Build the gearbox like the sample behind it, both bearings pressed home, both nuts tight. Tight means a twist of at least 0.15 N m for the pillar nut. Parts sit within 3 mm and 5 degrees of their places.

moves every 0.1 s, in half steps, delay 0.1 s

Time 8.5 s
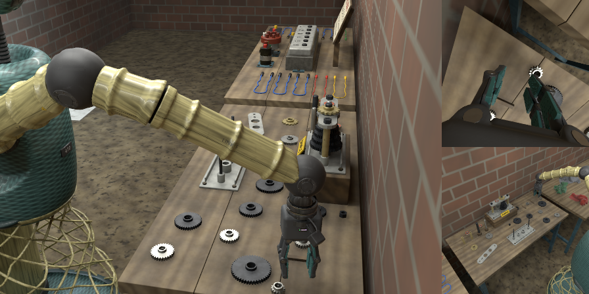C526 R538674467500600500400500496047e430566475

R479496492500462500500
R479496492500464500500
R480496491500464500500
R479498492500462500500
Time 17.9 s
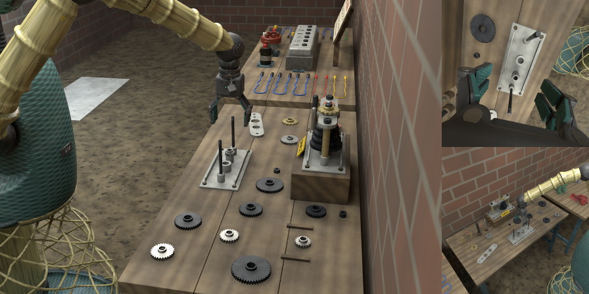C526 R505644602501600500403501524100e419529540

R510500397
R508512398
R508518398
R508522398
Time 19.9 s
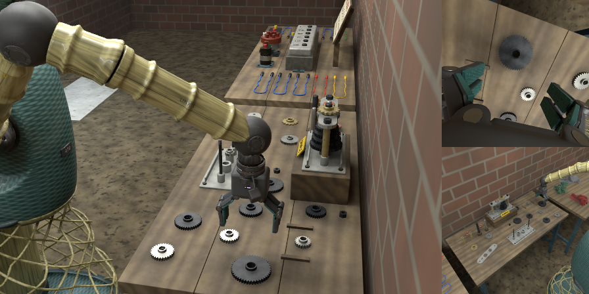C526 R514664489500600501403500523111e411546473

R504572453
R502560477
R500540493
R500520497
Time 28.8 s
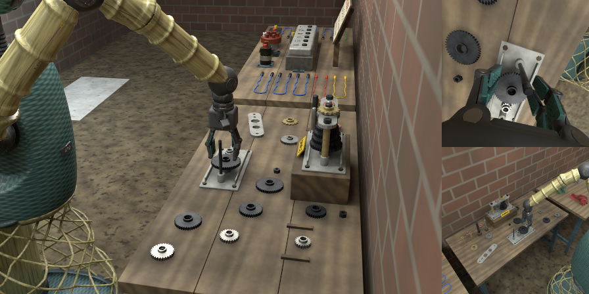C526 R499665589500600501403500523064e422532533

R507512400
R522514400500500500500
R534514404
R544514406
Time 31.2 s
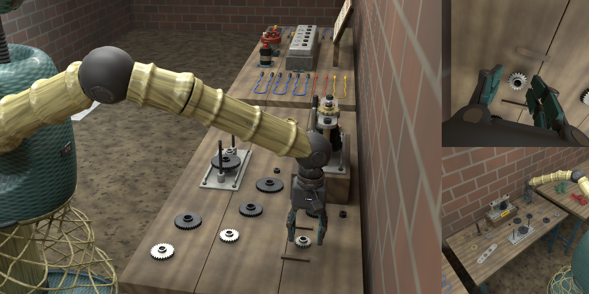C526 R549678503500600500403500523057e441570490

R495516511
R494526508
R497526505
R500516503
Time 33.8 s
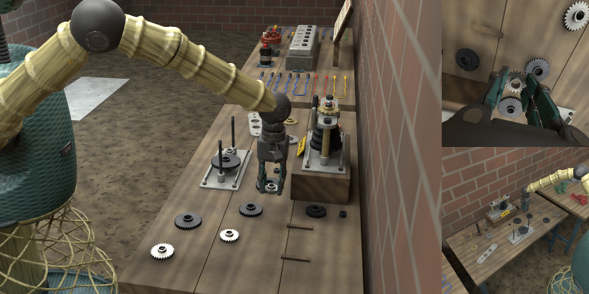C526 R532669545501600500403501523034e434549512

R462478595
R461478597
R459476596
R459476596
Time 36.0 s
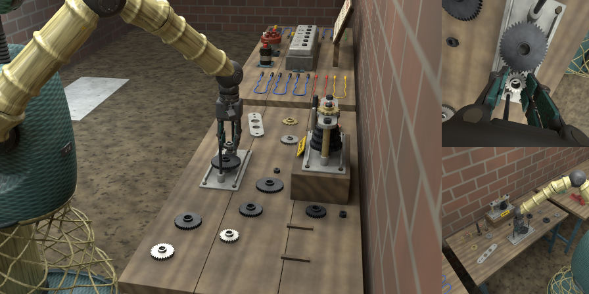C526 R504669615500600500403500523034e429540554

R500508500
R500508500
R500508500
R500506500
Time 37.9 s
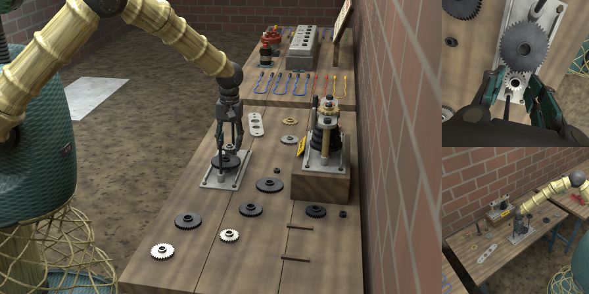C526 R504669615500600500403500523048e429540554

R527456465500500500537
R546478442
R560506425
R566528417
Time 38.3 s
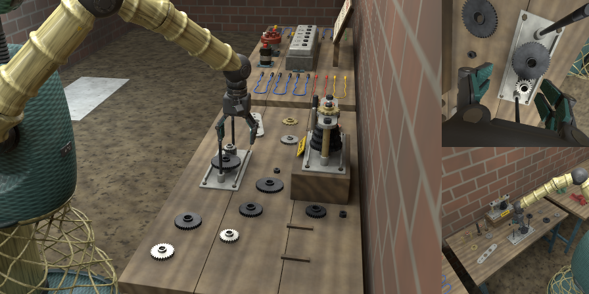C526 R512662605500600500403500523091e428539548

R565540419
R564544420
R560546425500502500500
R553548432
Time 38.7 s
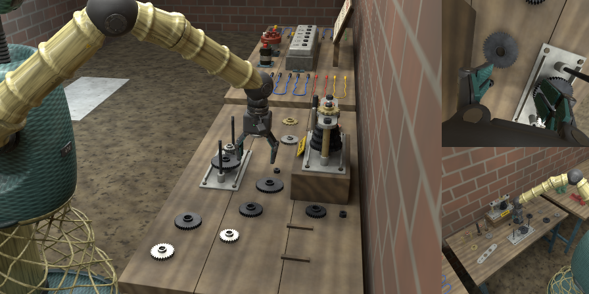C526 R526671587500600500403500523091e437548538

R541544446
R525532469
R512520486
R505508496
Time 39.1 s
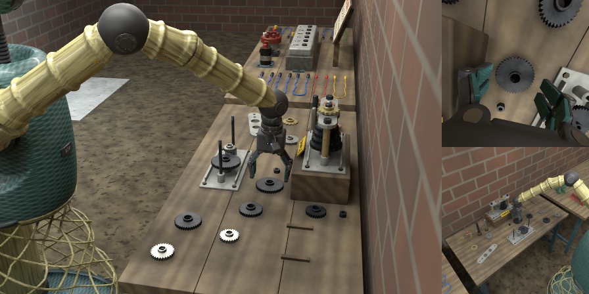C526 R534678577499600501403499523091e443557532

hold
hold
hold
R497506500
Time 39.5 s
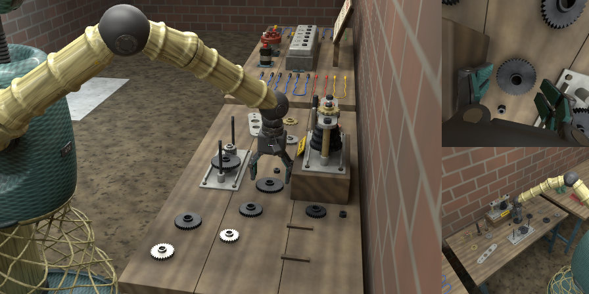C526 R534680577500600500403500523091e444557532

R494512501
R496520502
R499526502
R499526502
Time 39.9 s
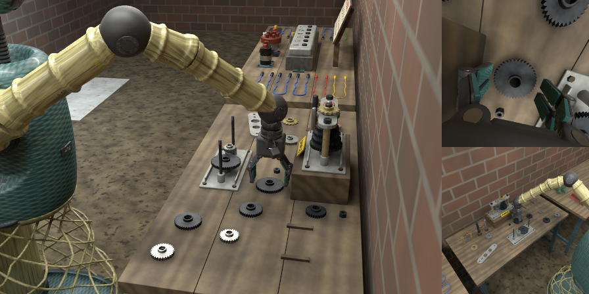C526 R534682577500600500403500523091e444558532

R499518502
hold
hold
R500500500500500500474
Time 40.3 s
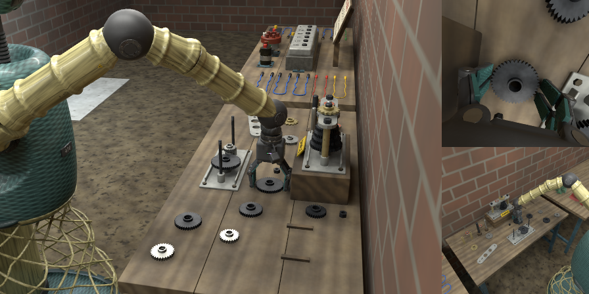C526 R534686577500600500403500523091e445560533

hold
hold
hold
R499498502
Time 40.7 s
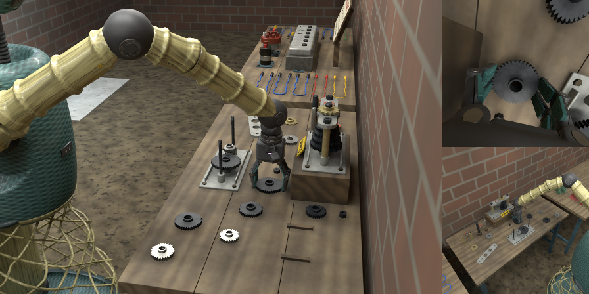C526 R534686577500600500403500523079e445560533

R499488502
R499472502
R497442500
R493416503
R486400510
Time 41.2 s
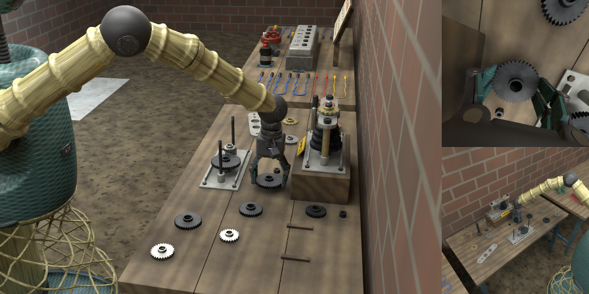C526 R533680577500600500403500523079e443557532

R476394517
R462400527
R449410537e450442504
R435426547
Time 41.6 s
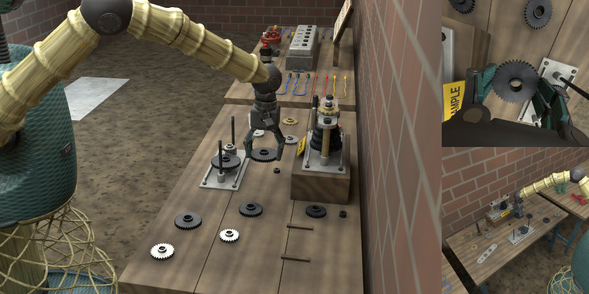C526 R528659581500600500403500524079e434544532

R425444554
R418470557
R421498557500498500500
R435540547
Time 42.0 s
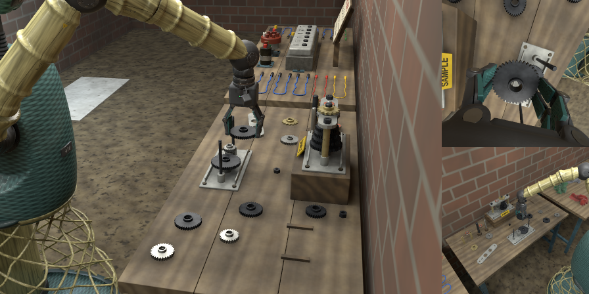C526 R512647592500600500403500524079e422532536

R452572533
R472584519
R486580510
R492558504
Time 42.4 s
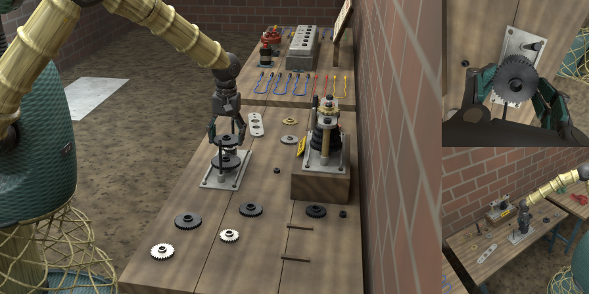C526 R501661600500600500403500523079e422532543

R496534502
R500512500
hold
hold
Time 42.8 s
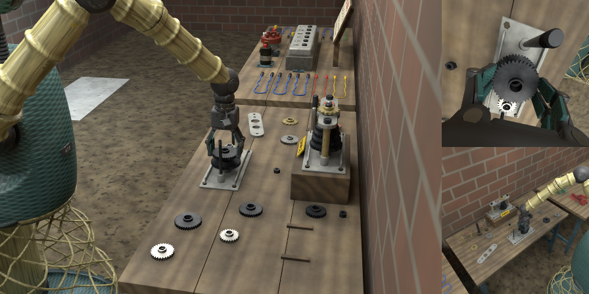C526 R500670600500600500403500523079e426536545

hold
hold
R500500500
R500502500
R501504498
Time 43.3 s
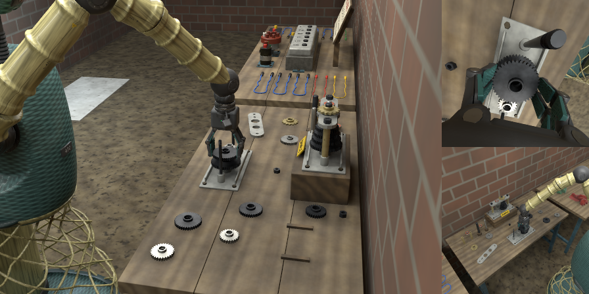C526 R501670600500600500403500523079e426536545

R500504497
R498506499
R499506502
R499506502
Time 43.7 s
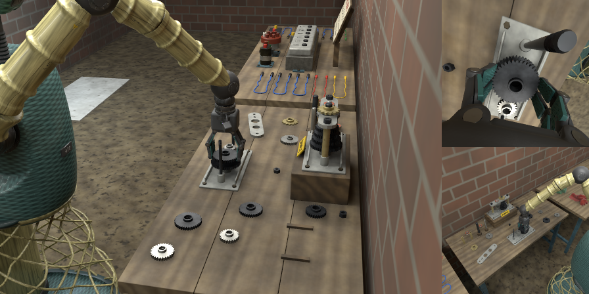C526 R501672600500600500403500523079e427537545

R500504500
hold
R500500500
hold
hold
R500498500
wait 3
R500500500500500500513
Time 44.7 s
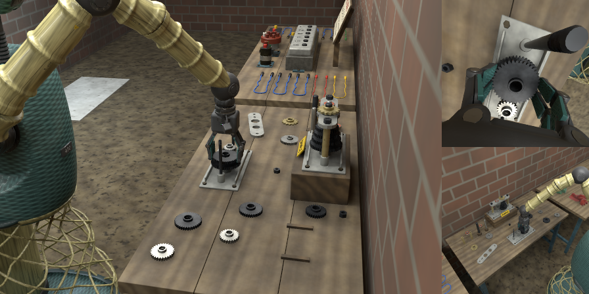C526 R501673600500600500403500523079e427537545

hold
hold
hold
R500496500
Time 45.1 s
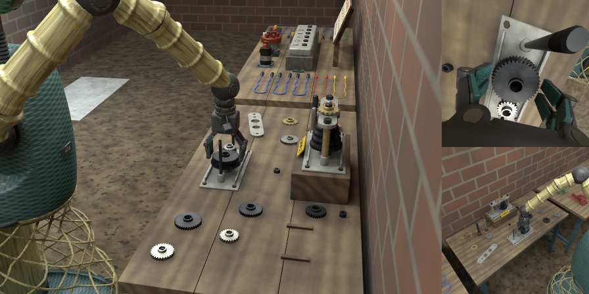C526 R501673600500600500403500523092e427537545

R498486499
R494476488
R486476461
R477482432
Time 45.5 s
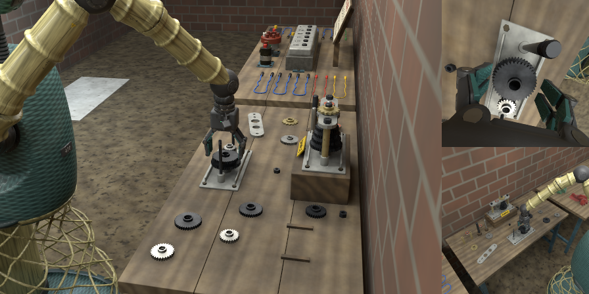C526 R500669598500600500403500523092e426535544

R469490412
R467496401499500502475
R469500395
R475502394
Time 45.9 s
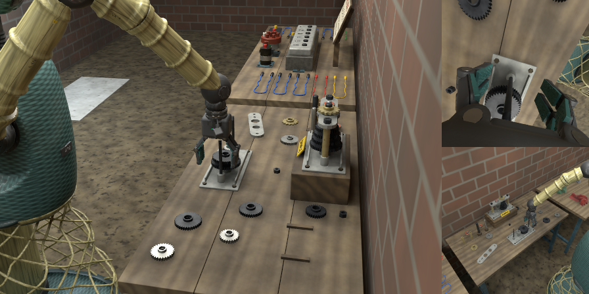C526 R494668580500600500403500523092e419530531

R486504392500500500500
R496504392
R506504391
R515504393
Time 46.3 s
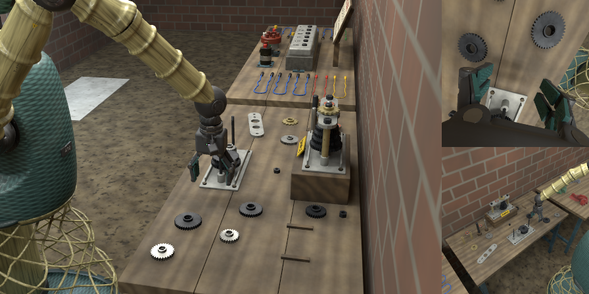C526 R491668553500600501403500523082e414528515

R524504394
R531504394
R534508394
R532518403
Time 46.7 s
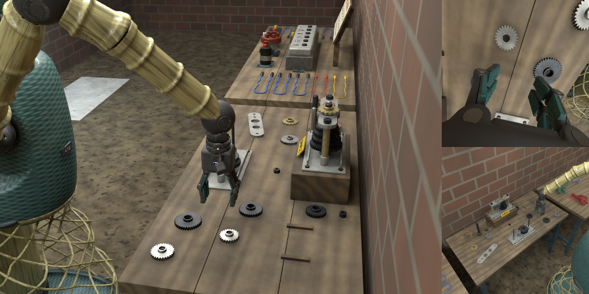C526 R496669529500600501403500523067e412531499

R527530416
R521536439
R511534466
R505524489
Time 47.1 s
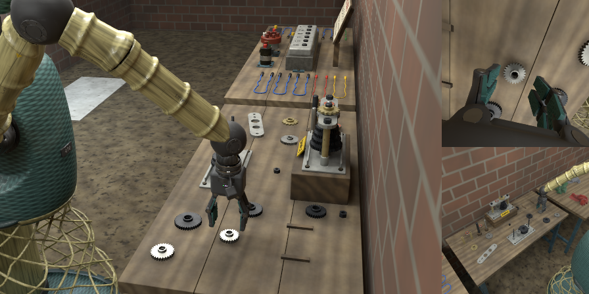C526 R501676513499600501403499523067e415538488

R501510498
hold
hold
hold
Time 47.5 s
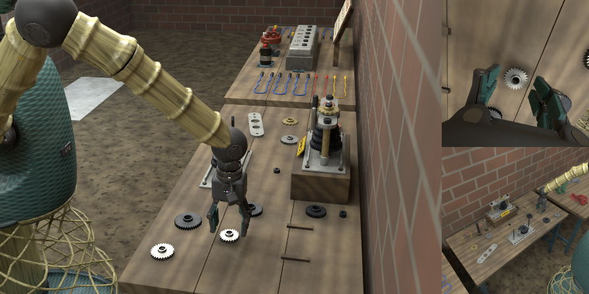C526 R502678512500600500403500523067e416540488

R499504504
R497512508
R498522506
R500528503
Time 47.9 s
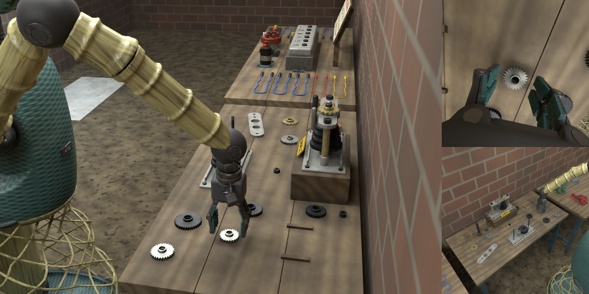C526 R501679512500600500403500523067e417540489

R499524502
R499516502
R499508502
hold
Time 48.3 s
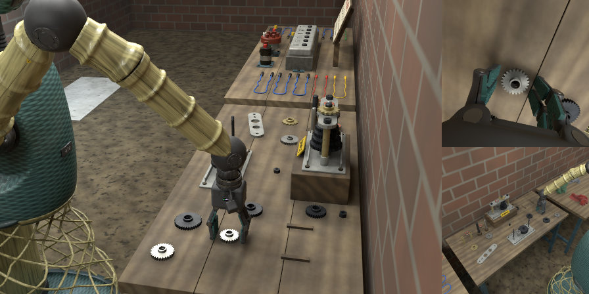C526 R501685513500600500403500523067e420543489

hold
R500498500500502500463
hold
hold
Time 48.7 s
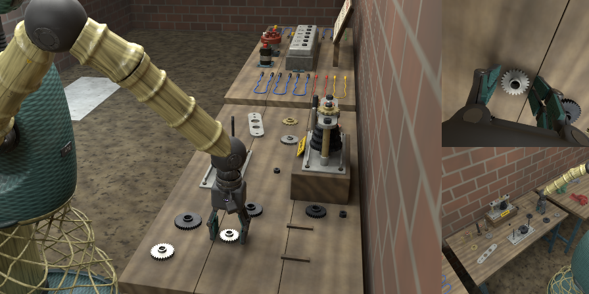C526 R501685513500600500403500524060e420543489

hold
R500498500
R500490500
R500474503
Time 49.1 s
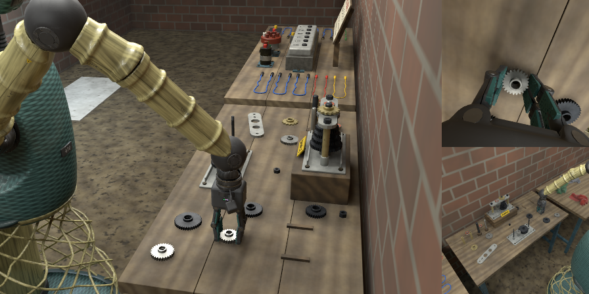C526 R501685513500600500403500524044e420543489

R499450504
R500426507
R500410517
R501404530e459464506
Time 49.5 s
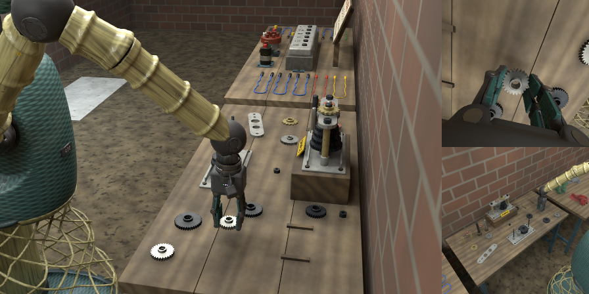C526 R501672514500600500403500524044e414538489

R502408546e467466516
R503416561
R503430578500498500500
R501448589
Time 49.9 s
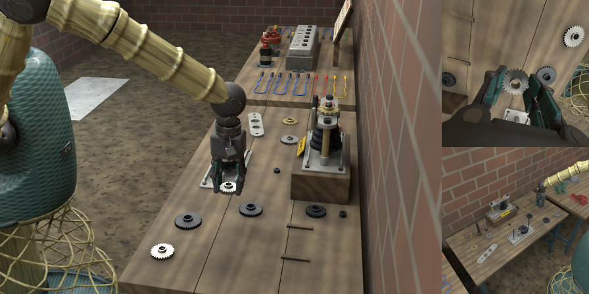C526 R502654523500600500403500524044e407530494

R502464597
R503476603
R502484604
R502486604
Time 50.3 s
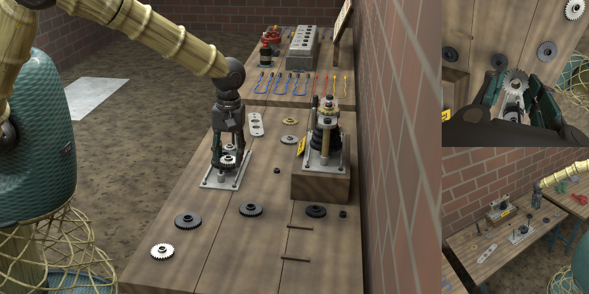C526 R502645547500600500403500523044e407525506

R502488604
R502490604
R503490603
R502488604
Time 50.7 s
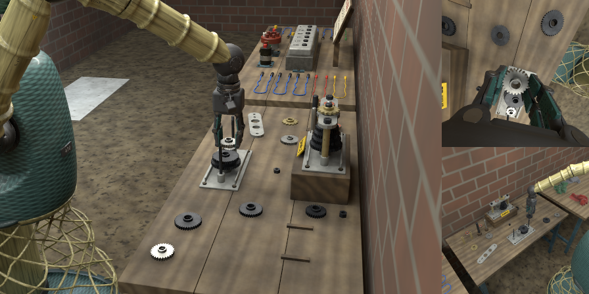C526 R503643571500600500403500523044e411524521

R502490604
R500496603
R500508603
R501522599
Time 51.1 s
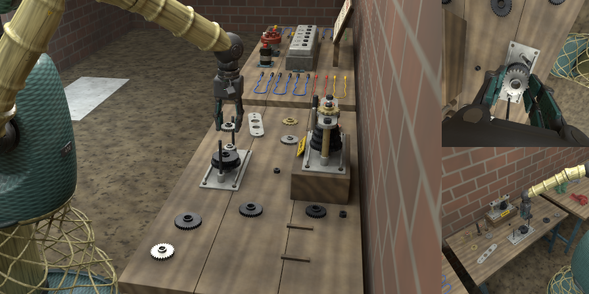C526 R503642591500600500403500523044e414525536

R504544588
R501562574
R501572550
R499572526
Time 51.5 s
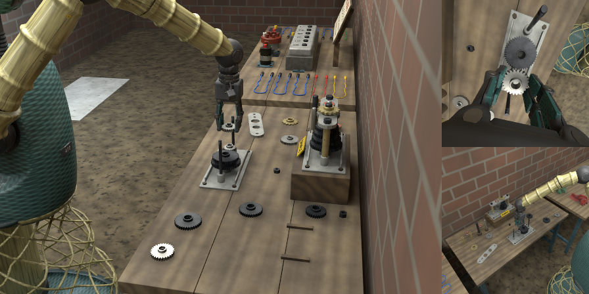C526 R504653612500600500403500523044e420531551

R499554509
R500532500
R498512499
hold
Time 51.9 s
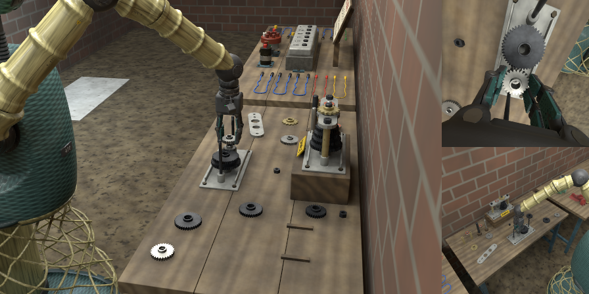C526 R504664614500600500403500523044e425536555

hold
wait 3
R500502500
R502504501
R502504501
